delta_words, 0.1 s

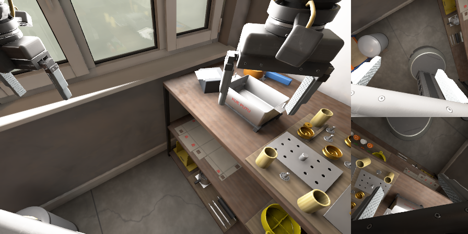R 148 196 223, 0 100 0, -98 0 22, 110. L -318 239 309, 0 100 -1, 99 0 -11, 110. Base. Head 12 46. Camera 519, 0 73 69, 100 0 0

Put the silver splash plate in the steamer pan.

R up 1 near 2 tipaway 0 L up 1 near 2 tipaway 0 B542499465
